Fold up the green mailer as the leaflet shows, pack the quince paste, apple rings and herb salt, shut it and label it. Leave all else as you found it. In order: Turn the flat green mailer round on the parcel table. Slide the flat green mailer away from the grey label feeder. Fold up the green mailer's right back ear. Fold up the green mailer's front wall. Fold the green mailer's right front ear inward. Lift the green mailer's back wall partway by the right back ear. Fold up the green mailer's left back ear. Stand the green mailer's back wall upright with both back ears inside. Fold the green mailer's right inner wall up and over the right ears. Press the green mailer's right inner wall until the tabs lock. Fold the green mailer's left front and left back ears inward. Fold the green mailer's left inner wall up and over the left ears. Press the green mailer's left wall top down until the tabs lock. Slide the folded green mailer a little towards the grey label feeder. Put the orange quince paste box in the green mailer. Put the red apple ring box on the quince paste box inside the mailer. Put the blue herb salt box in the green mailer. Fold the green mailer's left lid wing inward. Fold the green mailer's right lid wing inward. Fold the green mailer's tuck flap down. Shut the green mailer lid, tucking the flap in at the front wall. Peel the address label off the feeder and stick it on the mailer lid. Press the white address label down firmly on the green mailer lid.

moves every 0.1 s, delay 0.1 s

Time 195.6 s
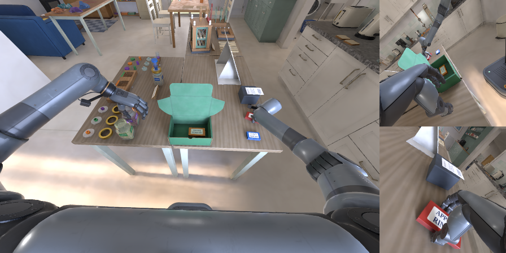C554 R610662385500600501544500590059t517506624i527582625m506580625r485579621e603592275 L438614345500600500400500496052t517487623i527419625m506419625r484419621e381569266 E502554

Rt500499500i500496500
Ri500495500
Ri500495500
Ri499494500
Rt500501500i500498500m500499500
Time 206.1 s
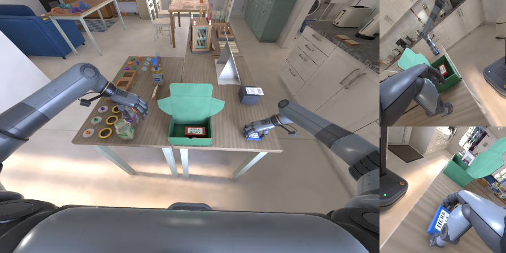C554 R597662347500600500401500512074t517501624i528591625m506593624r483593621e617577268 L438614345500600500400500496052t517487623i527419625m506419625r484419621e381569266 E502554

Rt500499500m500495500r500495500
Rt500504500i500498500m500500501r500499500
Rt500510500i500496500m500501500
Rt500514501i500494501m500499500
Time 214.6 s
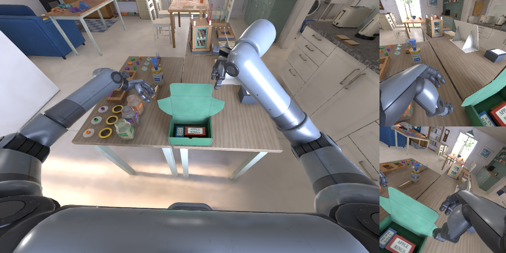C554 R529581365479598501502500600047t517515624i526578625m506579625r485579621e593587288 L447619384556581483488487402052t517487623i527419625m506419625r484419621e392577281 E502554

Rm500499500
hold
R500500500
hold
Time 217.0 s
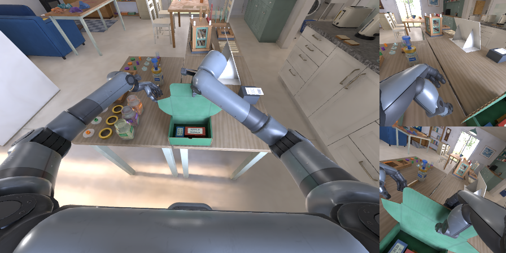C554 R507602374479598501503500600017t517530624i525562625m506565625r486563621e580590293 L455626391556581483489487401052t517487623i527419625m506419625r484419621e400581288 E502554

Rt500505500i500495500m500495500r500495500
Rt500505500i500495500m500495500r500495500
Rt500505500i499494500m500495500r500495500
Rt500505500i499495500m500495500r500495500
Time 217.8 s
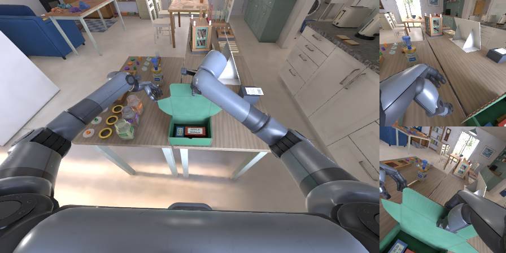C554 R507602374479598501503500600000t517537624i524553625m506554625r487553622e580590293 L455626391556581483489487401052t517487623i527419625m506419625r484419621e401581288 E502554

Rt503526488i499486493m500495496r500496498
Rt503526488i499485493
R500501500m500495498
R500503500
R500504499
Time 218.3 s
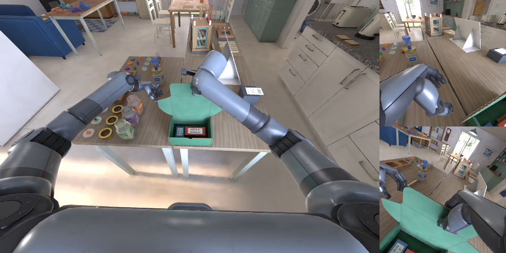C554 R507602374479598501502499600000t517539623i524553624m506554623r487553621e580590293 L455626391556581483489487401052t517487623i527419625m506419625r484419621e401581288 E502554

hold
R500504500
hold
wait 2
L509504499
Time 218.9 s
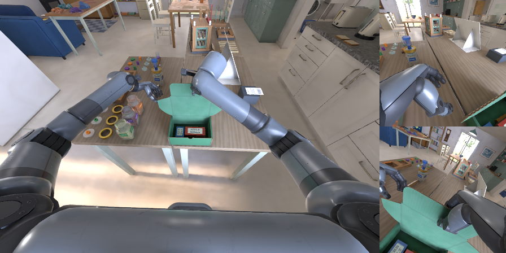C554 R507602374479598501502499600000t517539623i524553624m506554623r487553621e580591293 L455626391556581483489487401052t517487623i527419625m506419625r484419621e401581288 E502554

L517507498
L520509497e503503502
L519508496
L512505488
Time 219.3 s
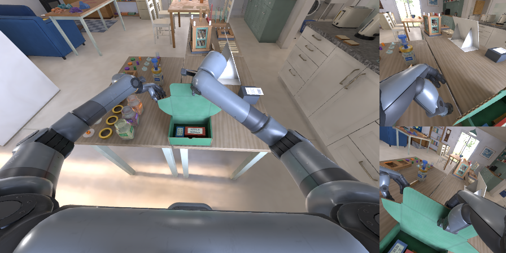C554 R507602374479598501502499600000t517539623i524553624m506554623r487553621e580591294 L461629390556581483489487401052t517487623i527419625m506419625r484419621e402582289 E502554

L505502479
L502500474
L505500474
L510500477t500502500
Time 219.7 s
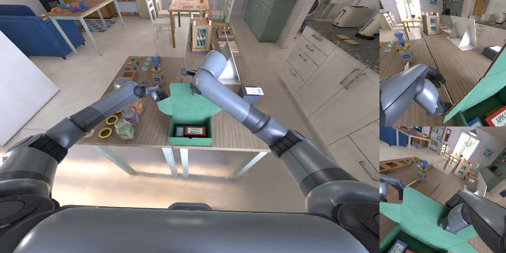C554 R507602374479598501502499600000t516539623i524553624m506554623r487553621e580591294 L464629381556581483489488401050t517485623i527419625m506419625r484419621e396583282 E502554

L516501480
Rt505525489m500496499r500494497 L521501485t501504500
L525501489t501500500i500503500m500503500r500503500
L527501495t501498500i500502500m500501500
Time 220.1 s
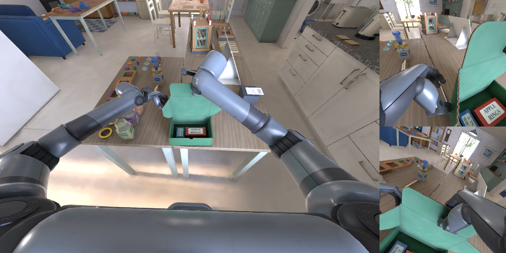C554 R507602374479598501502499600000t517539623i524553624m506554624r487553621e580591294 L471629373556581483489488401049t516485623i527419625m506419625r484419621e395585279 E502554

L526500500t502491500i500505500m500503500r501506500
L521499504t502483498i499508499m500504499
L515500505t503482497i499510499m500506499r500504500
L510500505m500504499
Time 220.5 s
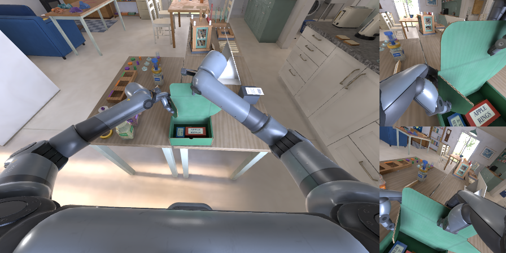C554 R507602374479598501502499600000t517539623i524553624m506554624r487553621e580591294 L480629373556581483488487401035t515476623i526427624m506423624r485425621e399587282 E502554

L507499505t502490498i500505499m500505499r501506500
L505499504t502489497i500506498m500505499
L502498503t502490498i500505499
L494495499t502497499i500500501m500501500r500499500
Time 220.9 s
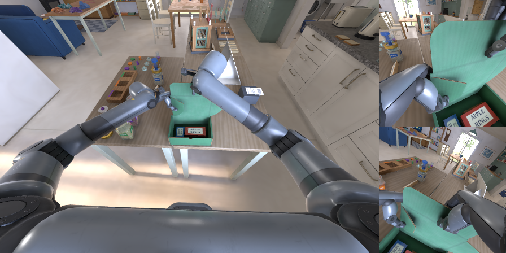C554 R507602374479598501502499600000t517539623i524553624m506554624r487553621e580591293 L482629374556581483488487401017t516466621i525435623m506430623r485430621e400587283 E502554

L485491496t501508502i501494502m500498501r500497500
L475487496t500520503i501487502m500492502r499491500
L469483499t499513503i501494501m500498502r500498500e482482491
L468482501t499512501i501493500m500495500r500495500
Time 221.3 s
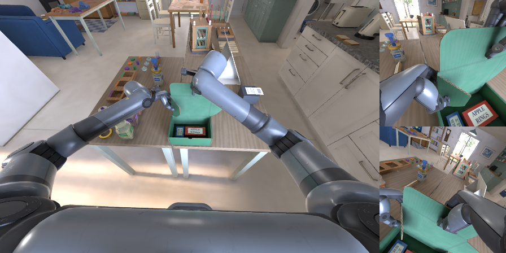C554 R507602374479598501502499600000t517539623i524553624m506554624r487553621e580590293 L475625372556581483489488401034t517477623i526427625m506426624r485425621e394583279 E502554

L472483501t500509500i501493500m500494500r499494500
L482490500t500507500
hold
Lt500501500i500499500r500499500
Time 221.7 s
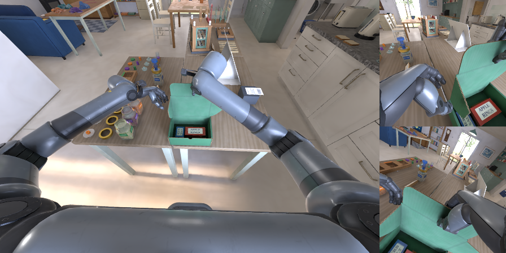C554 R507602374479598501502499600000t517539623i524553624m506554624r487553621e580591293 L465620372556581483489488401051t517487624i527419625m506420625r484419621e390579277 E502554

hold
hold
hold
L499500501
L499501502
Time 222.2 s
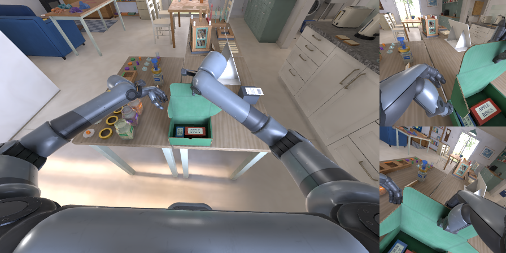C554 R507602374479598501502499600000t517539623i524553624m506554624r487553621e580591293 L465620372556581483489487401052t517487624i527419625m506419625r484419621e390579277 E502554

hold
hold
L500500500
hold
R499502500t502513495i499492497m500498499r500498499 L497492500501500503500t500499500i500501500r500501500
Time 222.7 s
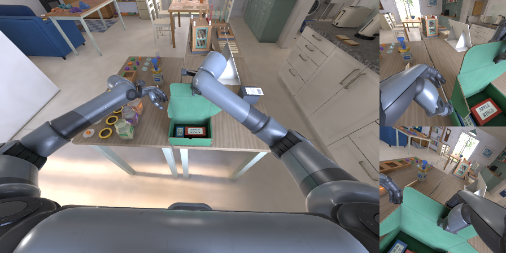C554 R507602374479598501502499600000t517539623i524553624m506554624r487553621e580591293 L465620372556581483489488401052t517487624i527419625m506419625r484419621e390579277 E502554

R499500500t500499500i500499500m500499500r500499500 L492478500504499510500
R499492500i500501500m500501500r500501500 L489468500506498515500t500497500m500501500
R499480499t500499500i500502500m500502500r500502500 L489465499506497516500t500499500i500501500r500501500
R501467500t500501500i500501500m500501500r500501500 L489465499506497516500t500498500i500502500r500502500
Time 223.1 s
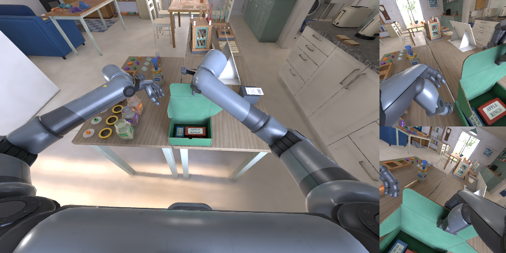C554 R507600374479598501502500600001t517536624i524554625m506554624r487554621e579590293 L461610372543590490492492401050t517486624i527420625m506420625r484420621e388574277 E502554

R504460500i500501500m500501500r500501500e499481513 L489464499506497516500t500494500i500504500m500502500
R515467504t500496500i501506500m500505500r499506500e506483508 L496467500505498514500t500498500i500501500m500501500
R532484510t500488499i501511500m500511500r499508499e516491499 L508471501503499509500t500501500
R545499514t500495500i500505500m500504501r500505500 L519475503502500505500
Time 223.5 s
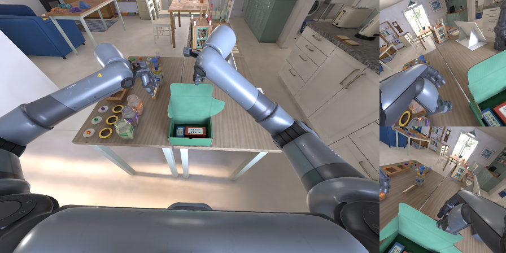C554 R514585376479598501503499600011t517533624i525560625m506560624r486560621e583583297 L459594373523597499497500400045t517483624i526422625m506421625r485421621e389565281 E502554

R550503515t500494500i501506500m500506500r499507500 L527478504
R549504515499500501500 L531479503
R546507515499500502500t500492500i501509500m500509500r499510500 L530479503
R541516514498499507500t500487500i501512500m500513500r499512500 L534484502
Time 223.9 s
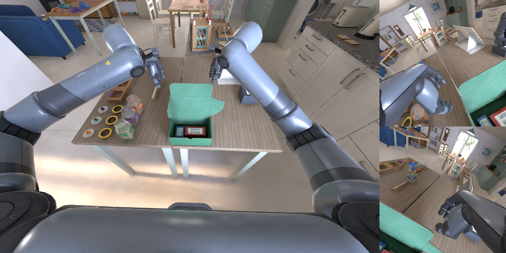C554 R532587382478598500502500600022t517527624i525566625m506566624r486566621e589583293 L469586374521598500497500400047t517485624i526422625m506421625r485421621e393564288 E502554

R535529514496498513500t500486500i501514500m500514500r499513500 L543494500e525498524
R532538514494497518500i501509500r499509500 L550501499
R532542514493497519500 L552503499
R527543512494498518500 L543508499t500498500i500501500m500501500r500502500
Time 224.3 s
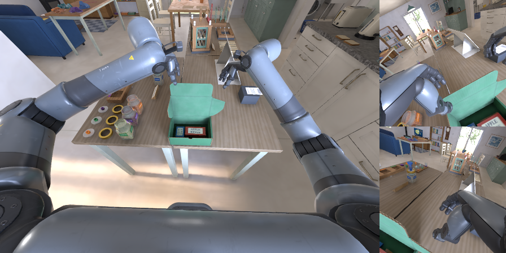C554 R548601388455589491497509600051t517513624i527580625m506581624r484580621e594588286 L491583374521598499497500400047t517485624i526422625m506421625r485421621e407564301 E502554

R519543508496498514500 L527516499t500492499i500504499m500503499
R508544502497499509500 L511524499t500495500i500505500m500505500r500505500
R497546496 L502529499t500494500i500504500m500503500
R494537494 L499531499t500500501i500501500r500502500
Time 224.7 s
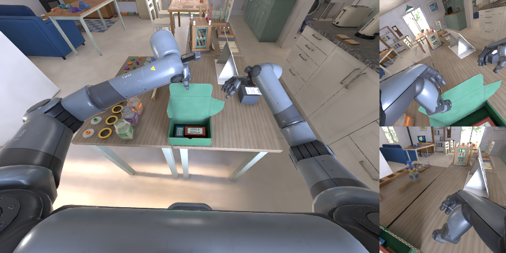C554 R552621389443581486494513599052t516512624i527581625m506581624r484581621e592594283 L498593374521598500497500400037t517479623i526426625m506425625r485426621e412569302 E502554

R497517496 L499531500t500501500i500501500m500501500r500504500
L500524500t500494499i500504500m500503500r501506500
R500500500 Lt500498500i500501500m500502500r500502500
Lt500496500i500504500m500505500r500505500
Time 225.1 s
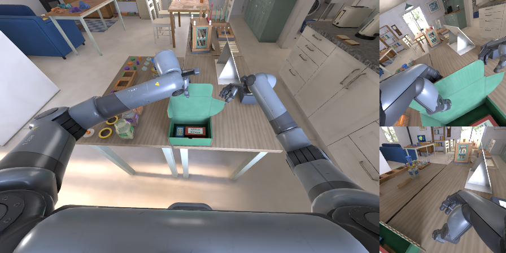C554 R551625389443581486494513599052t516512624i527581625m506581624r484581621e591596282 L498603374521598500497500400031t517475623i526429625m506427625r485430621e412573300 E502554

Lt500497500i500504500m500505500r500505500
L500500500t500496500m500505500
Lt500496500i500504500m500505500r500505500
Lt500497500i500504500m500505500r500505500
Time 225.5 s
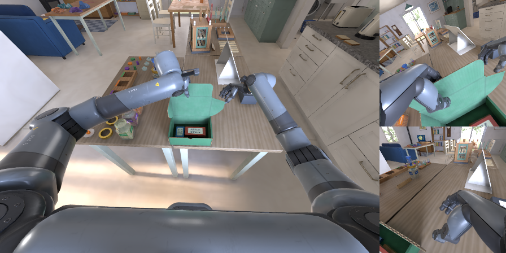C554 R551625389443581486494513599052t516512624i527581625m506581624r484581621e591596282 L498602374521598500497500400022t517472623i525433625m506433625r486436621e412573301 E502554

Lt500496500i500504500m500505500r500505500
Lt500496500i500505500m500505500r500505500
Lt500496500i500505500m500505500r500505500
Lt500496500i500505500m500505500r500505500
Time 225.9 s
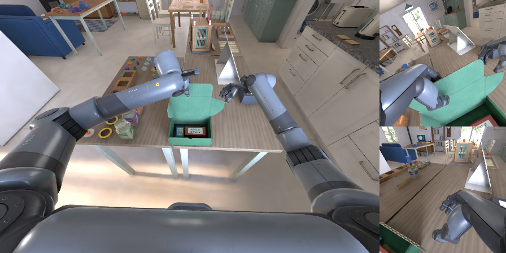C554 R551625389443581486494513599052t516512624i527581625m506581624r484581621e591596282 L498602374521598500497500400012t517467623i525439625m506440625r486442621e412573301 E502554

Lt500496500i500505500m500505500r500506500
Lt500496500i500505500m500505500
Lt500496500i500505500m500505500
Lt500501500i499505500m500505500
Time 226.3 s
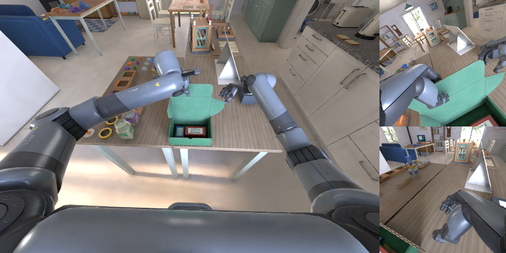C554 R551625389443581486494513599052t516512624i527581625m506581624r484581621e591596282 L498602374521598500497500400002t517464624i524445625m506446625r487447622e412573301 E502554

Lt501493498i500504499m500502499r500502499
Lt502483493i499507496m500503497r500504498
Lt503474489i499511494m500505496r500504498
L500501499e499498500
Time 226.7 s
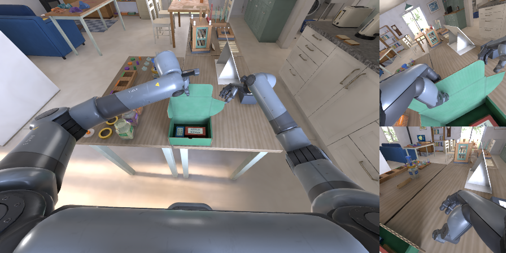C554 R551625389443581486494513599052t516512624i527581625m506581624r484581621e591596282 L498603374521598500497500400000t517461623i524447624m506447624r487447621e412573300 E502554

L500503499i499512495m500507497e499498500
hold
L499504500
hold
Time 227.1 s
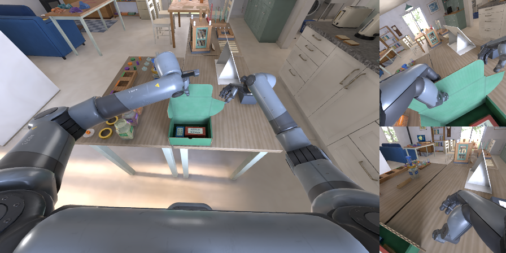C554 R551625389443581486494513599052t516512624i527581625m506581624r484581621e591596283 L498603374521598500497501400000t517461623i524447624m506447624r487447621e412573301 E502554

hold
hold
R491504499
R483507498
R479509498
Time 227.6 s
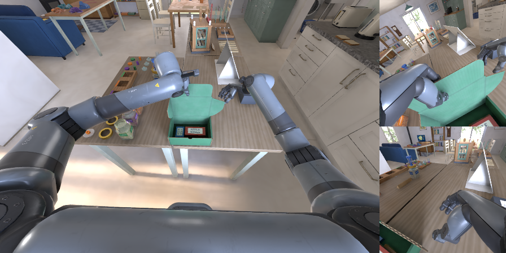C554 R549626388443581486494513599052t516512624i527581625m506581624r484581621e591596282 L498603374521598500497501400000t517461623i524447624m506447624r487447621e411573301 E502554

R480507497
R487505488
R494502479
R497500476
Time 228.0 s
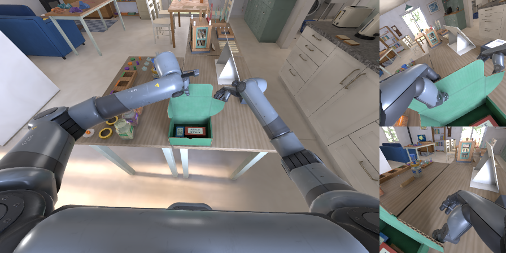C554 R542629383443581486494513599052t517513624i527581625m506581624r484581621e590601278 L498603374521598500497501400000t517461623i524447624m506447624r487447621e412573301 E502554

R494499476
R489499478
R483500481t501499500 L499504500499499500500
R478501486t502498500
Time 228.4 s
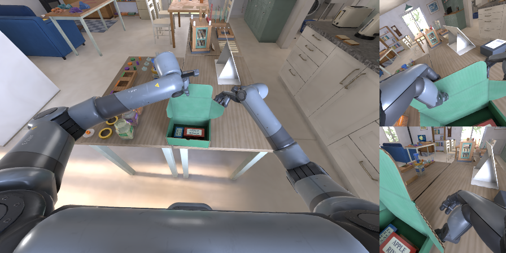C554 R538629374443581486494512599049t515515623i527581625m506581624r484581621e592605271 L498603374521598500497501400000t516462623i524449624m506447624r487445622e411573301 E502554

R474501491t502501500i500497500m500497500r500497500 Li499510495r501507497
R473499497t502503500i500498500m500499500
R473499502t502509500i500496500m500498500r500495500 L499503501t505476490i499508496r501509496
R478499504t502516498i499491499m500496500r500496500
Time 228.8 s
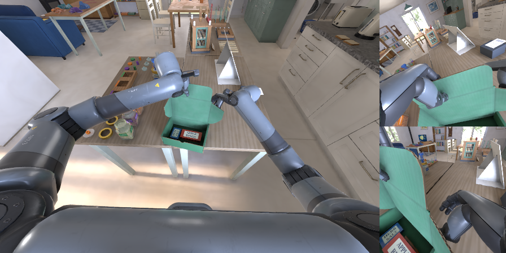C554 R529629371443581486494513599044t516518623i526579625m506579624r485578621e590606271 L498603374521598500496500400000t515462623i524450623m506446625r487443622e411573301 E502554

R485500504t502516497i499489498m500494499r500495500
R491500504t502519495i499487498m500491499r500495500
R493500504i499491498m500492498r501494500
R495500503t501511497i499492499m500493499
